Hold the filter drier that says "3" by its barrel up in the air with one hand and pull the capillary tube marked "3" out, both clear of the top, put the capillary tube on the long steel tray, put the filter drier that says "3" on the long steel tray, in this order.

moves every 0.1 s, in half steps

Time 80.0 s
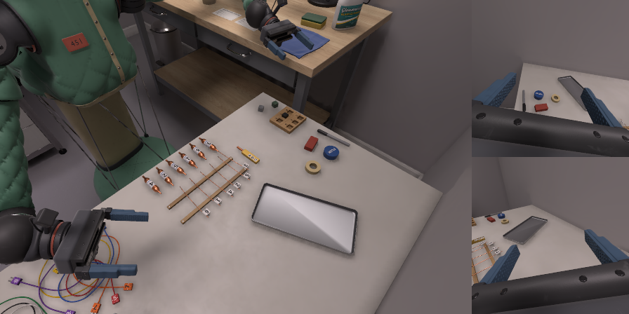C551 R453623298598521506511475404110e316693342 L547608444555520419418496443110e495593613

R497498500 L497496500
hold
L497498500
Re502496504 Le507498492
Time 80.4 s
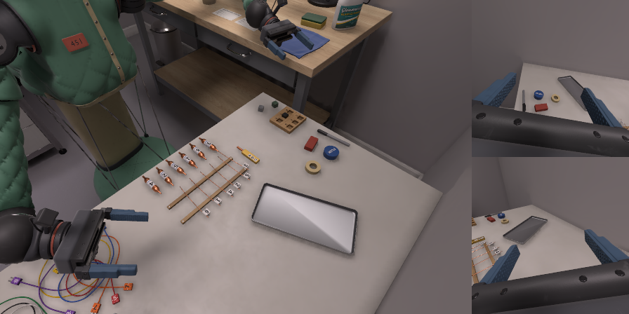C551 R453623298598521506511475404110e316693342 L547608444555520419418495443110e495593613

Re501492508 Le507494492
Re499488510 Le507490492
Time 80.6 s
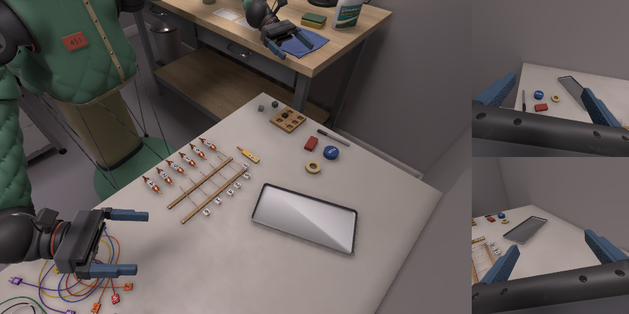C551 R453623298598521506511475404110e315692343 L547608444555520419418495443110e495592613

R496500499e498488511 Le507490492
Re497486513 Le508488491
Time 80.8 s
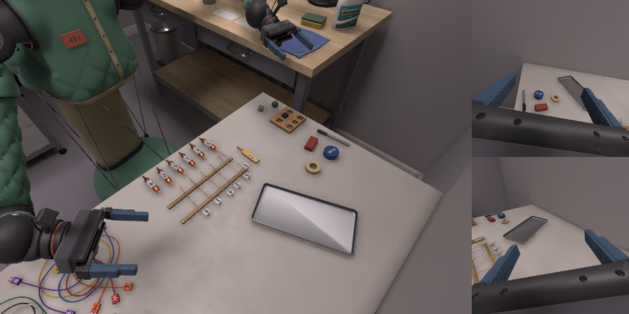C551 R453623298598521506511475404110e315691344 L547608444555520419418495443110e495590613

Re495482515 Le508484491
Re495480515 Le508482491
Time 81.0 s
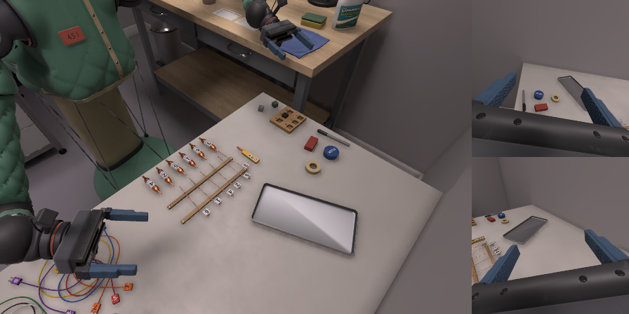C551 R452623298598521506511475404110e314689346 L547608444555520419418495443110e495588613

Re496478517 L497498500e508480491
Re494476519 Le508478491
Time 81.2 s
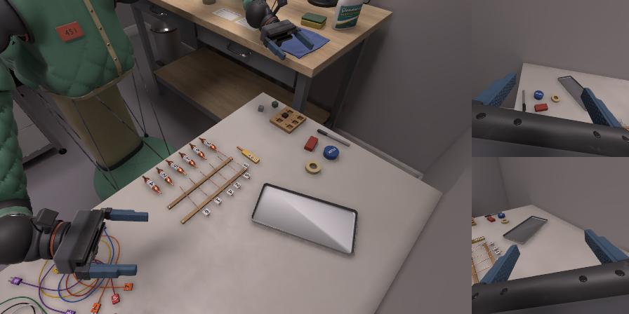C551 R452623298598521506511475404110e313687347 L547608444555520419418495443110e495586613

Re494472519 Le506476490
Re494470522 Le508476488
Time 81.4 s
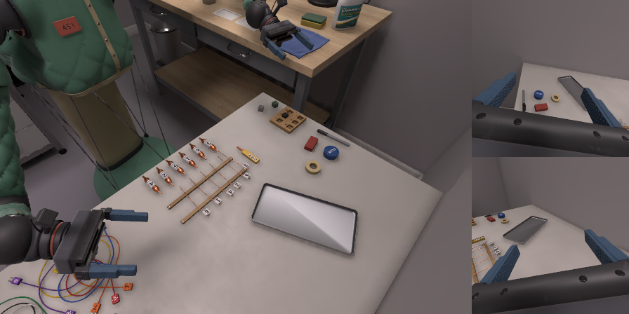C551 R452623298598521506511475404110e312684350 L547609444555520419418495443110e496583612

Re494470522 Le508476488
Re494468522 Le508476488
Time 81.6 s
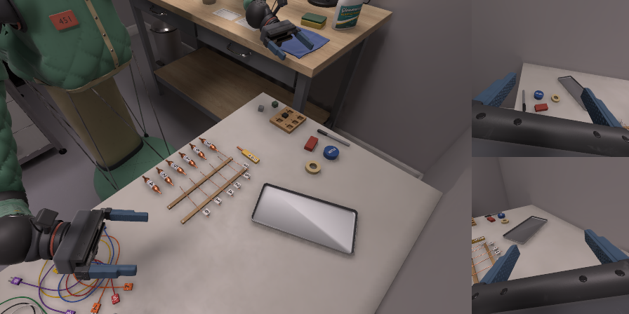C551 R452623298598521506511475404110e311681352 L547608444555520419418496443110e496579612

Re496468520 Le508476488
R498498499e496468520 Le508476488
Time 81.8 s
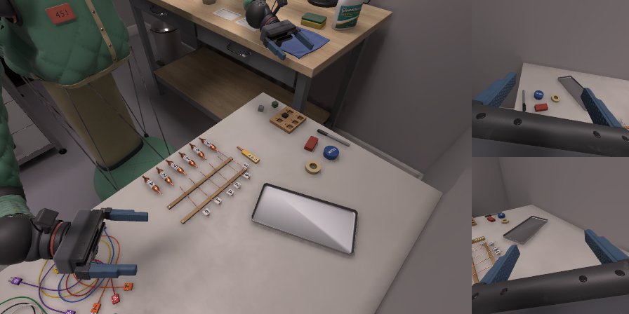C551 R452623298598521506511475404110e310677354 L547609444555520419418495443110e496576611

Re494466519 Le508476488
Re494466519 Le508478488
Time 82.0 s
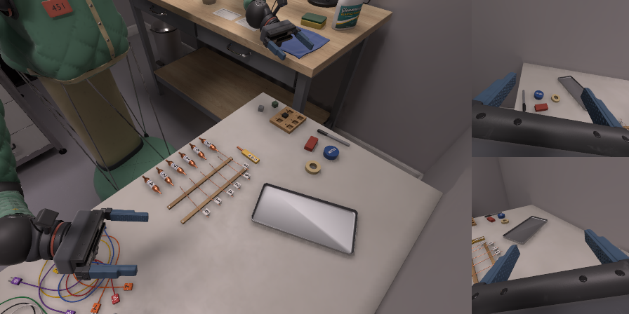C551 R453623298598521506511475404110e309674356 L547609444555520419418495443110e496573611

Re497466519 Le508478488
Re499466520 Le508478488
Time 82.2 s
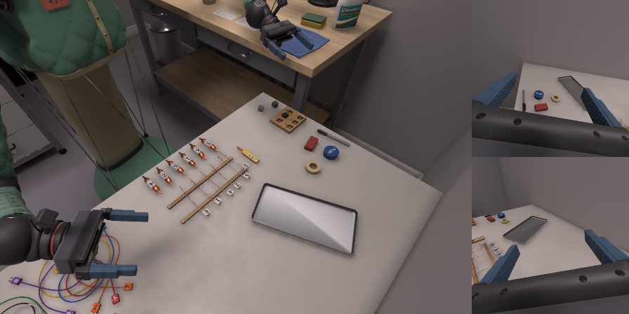C551 R453623298598521506511475404110e308670358 L547609444555520419418495443110e496571610

Re497466519 Le506478487
Re498466517 Le506480487
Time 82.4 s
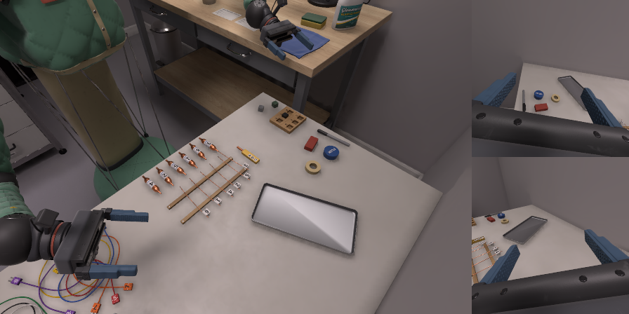C551 R453623298598521506511475404110e307667361 L547609444555520419418495443110e497568610

Re500466516 Le506482487
Re500466516 Le506482487
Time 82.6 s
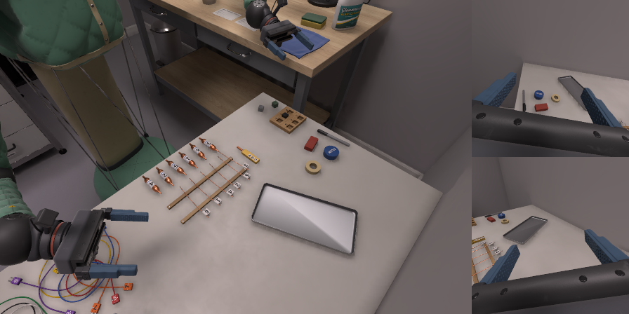C551 R453623298598521506511475404110e306663362 L547609444555520419418495443110e497565609

Re500466516 Le506482487
Re503466515 L497496500e506482487
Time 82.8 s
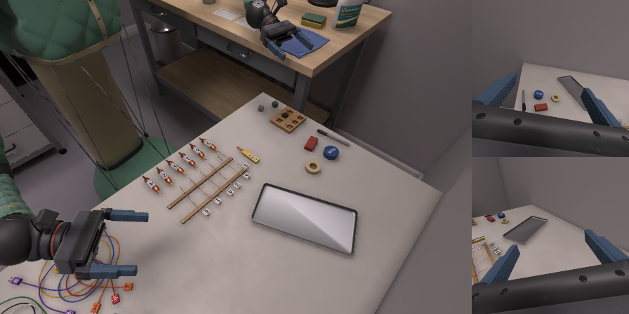C551 R453623298598521506511475404110e306660364 L547609444555520419418495443110e497563608

Re503466515 Le506484487
Re504468514 Le503486487
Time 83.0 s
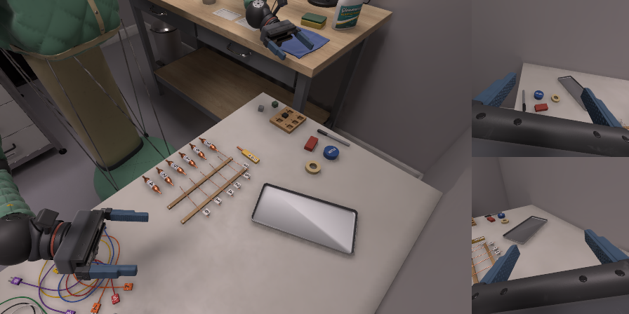C551 R453623298598521506511475404110e305656366 L547608444555520419418495443110e497560608

Re504472511 Le505490488
Re505478507 Le505492488
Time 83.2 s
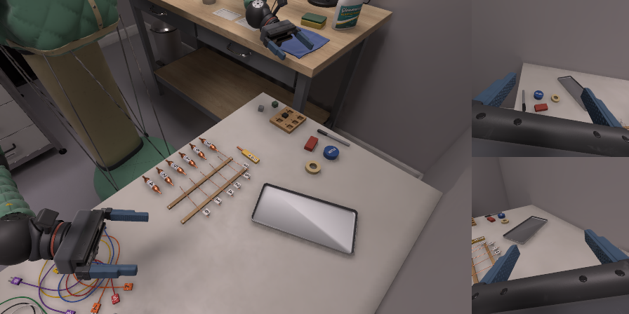C551 R453623298598521506511475404110e305653368 L547609444555520419418495443110e497559607

R497496500e505482504 Le504494490
Re506486502
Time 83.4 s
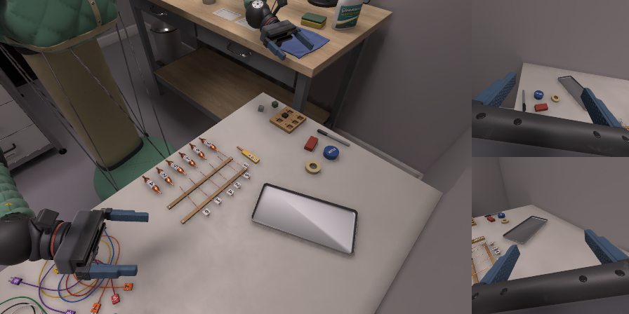C551 R453623298598521506511475404110e305652368 L547609444555520419418495443110e497557607

hold
L496494499
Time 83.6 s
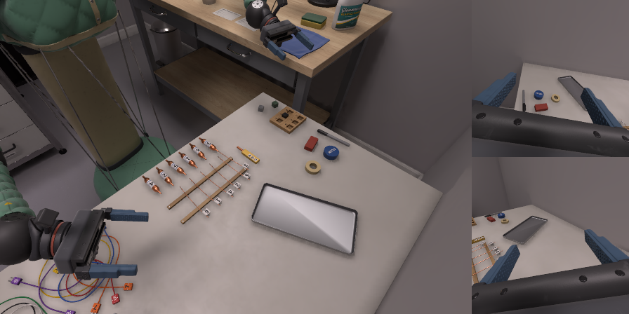C551 R453623298598521506511475404110e305651369 L547608444555520419418495443110e497557607

Re507496498 Le504502493
hold
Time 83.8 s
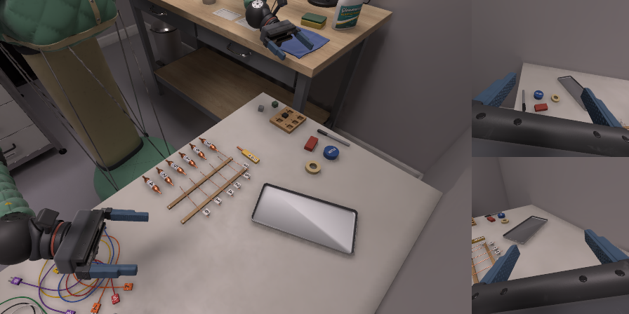C551 R453623298598521506511475404110e305650369 L547608444555520419418495443110e497557607

L497496500
hold
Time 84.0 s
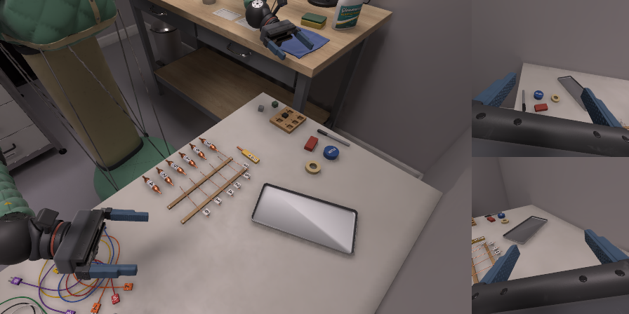C551 R453623298598521506511475404110e305650369 L547608444555520419418495443110e497556606

hold
L478506492500506503500
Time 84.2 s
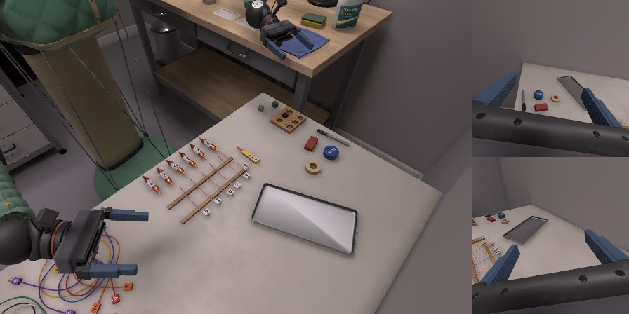C551 R453623298598521506511475404110e305650369 L547608444555520419418495443110e497556606

L456516481499514507500
L434528469498522511500
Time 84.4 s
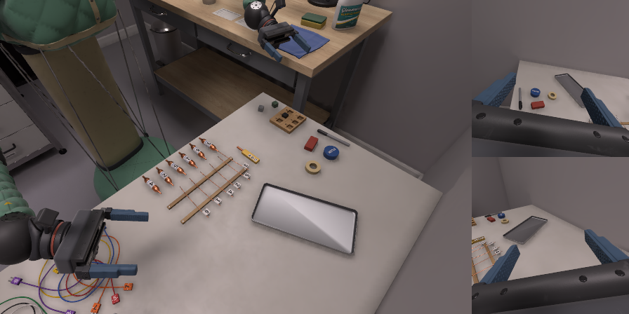C551 R453623298598521506511475404110e305650369 L543610442551521417416493447110e497557606

L421532463498526514460
L414536462497530516460
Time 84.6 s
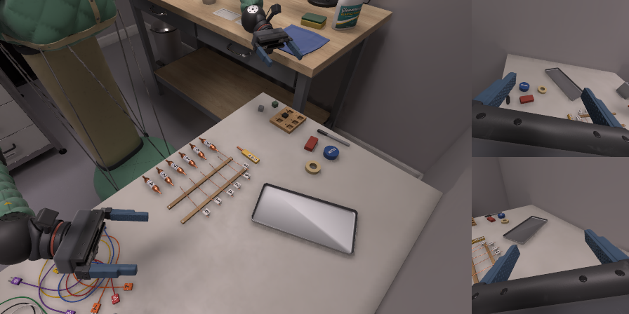C551 R453623298598521506511475404110e305650369 L535614438542523412412489455110e497560605

L412536464497534519460
L412538464496536520460
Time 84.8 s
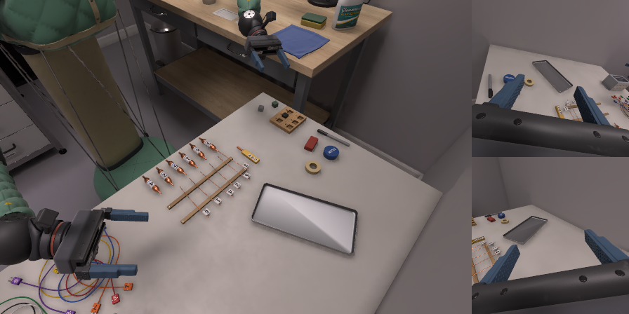C551 R453623298598521506511475404110e305650369 L527618435531524408408482465073e497563604

L415536464497534519468
L422534467503522515500
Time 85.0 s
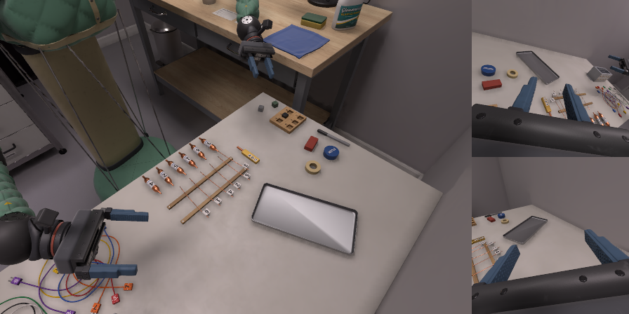C551 R453623298598521506511475404110e305650369 L520621432520524405406477474045e496569603

L427532468508510512500e531500458
L441526473512498505500e542480452
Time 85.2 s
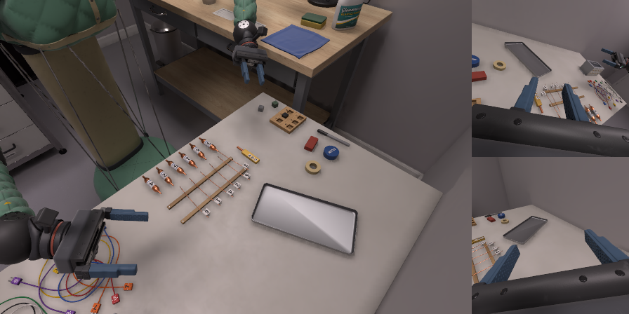C551 R453623298598521506511475404110e305650369 L511626428512527405406472480041e499569599

L453524481514490502500e539482455
L464522487517484499500e535488456
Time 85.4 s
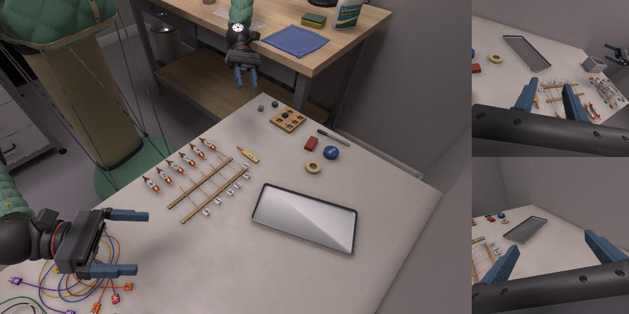C551 R453623298598521506511475404110e305650369 L506629425515532406407472476041e502567595

L458526485520480499500
L447534478523476498500
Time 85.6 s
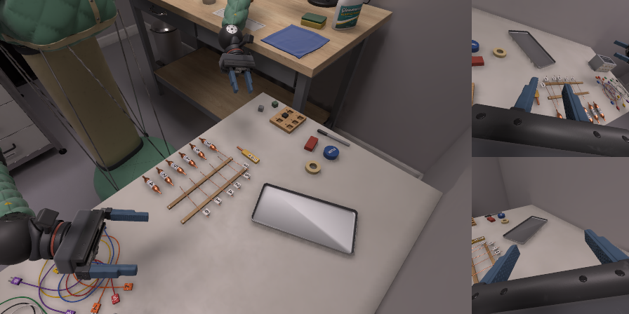C551 R453623298598521506511475404110e305650369 L502632424522537410409474467041e505567591

L440542475527472499500
L437544475528472498500
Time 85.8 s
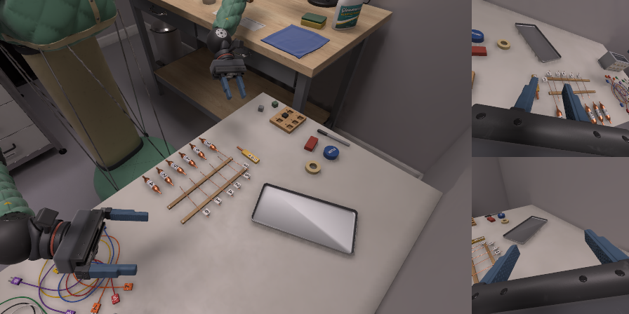C551 R453623298598521506511475404110e305650369 L496636421530545416413478457041e509570583

L433548474528470498500
L432550475528470498500
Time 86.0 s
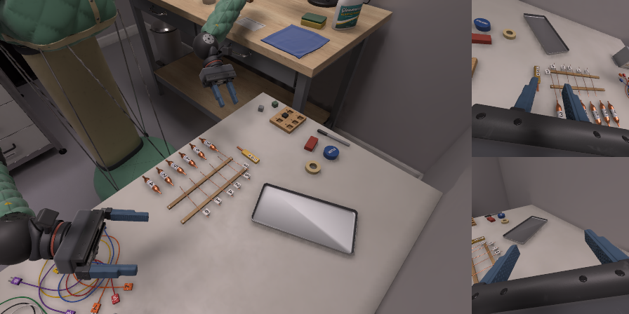C551 R453623298598521506511475404110e305650369 L490641419539553424417483446041e511577573

L432552475528472498500
L433556477525472498500
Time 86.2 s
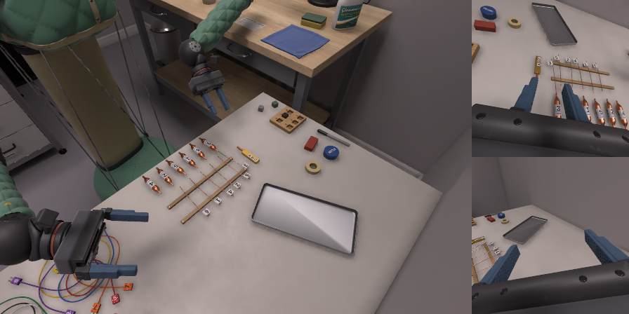C551 R453623298598521506511475404110e305650369 L483647416546560434423490437041e512585562

L437558478523474498500
L446554480520478499500e486568400
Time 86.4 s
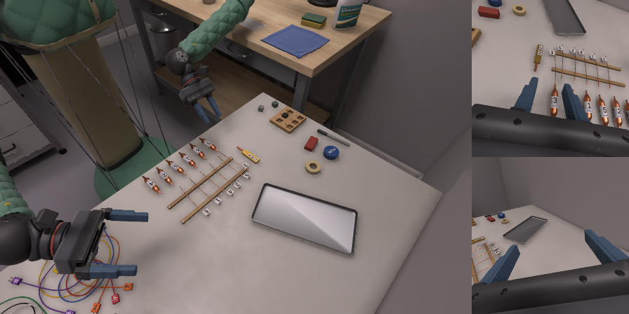C551 R452623298598521506511475404110e305650369 L477653414552564444429496429041e510594551

L456544483514486499500
L465534486
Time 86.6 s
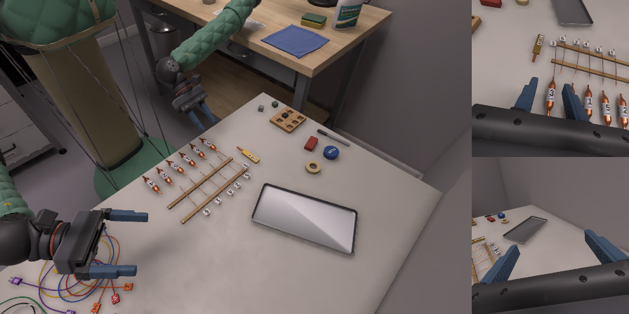C551 R452623298598521506511475404110e304650369 L472658412555567451433500425041e509599543

L475522492
L489510498
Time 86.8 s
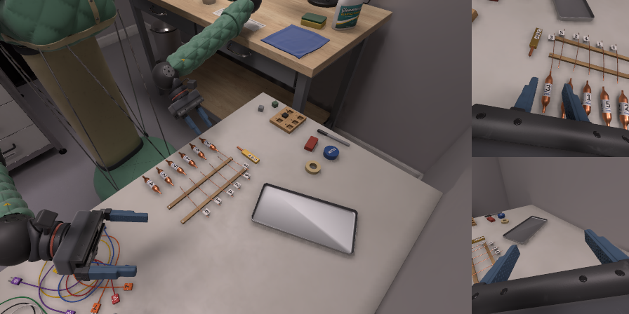C551 R452623298598521506511475404110e304650369 L469661411556567451434501425041e507602540

hold
hold
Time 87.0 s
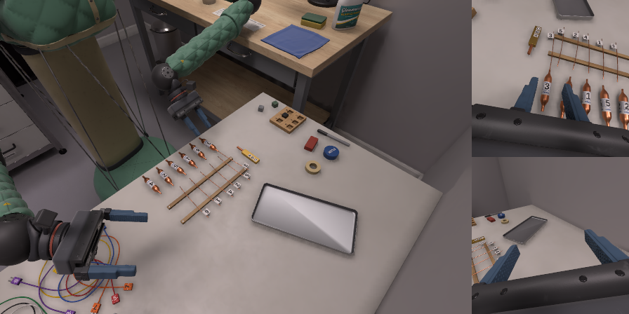C551 R452623298598521506511475404110e304650369 L469662411556567451434501425041e507602540

hold
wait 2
L499494504
